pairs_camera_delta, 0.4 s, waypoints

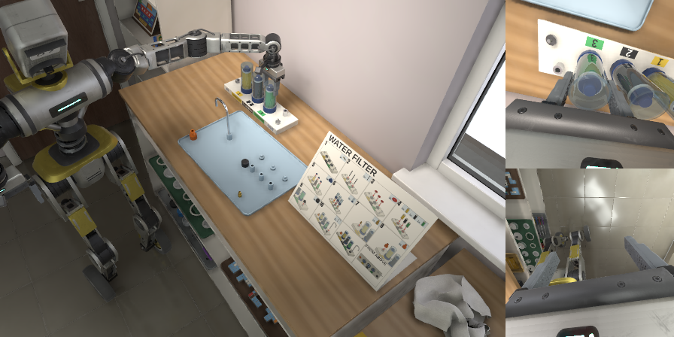R -609 112 993, 0 67 74, -67 55 -50, 110. L 75 -332 1608, 0 67 75, -61 -59 53, 56. Base. Camera 1111, 0 -67 -74

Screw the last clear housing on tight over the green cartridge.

R: position x=-1 y=+0 z=+0 rotation rx=+0.0 ry=+0.1 rz=+0.0 | L: position x=-2 y=+0 z=-1 rotation rx=+0.0 ry=+2.9 rz=+3.1 grip=-6 | base forward=+0 left=+0 turn_left=+0.0
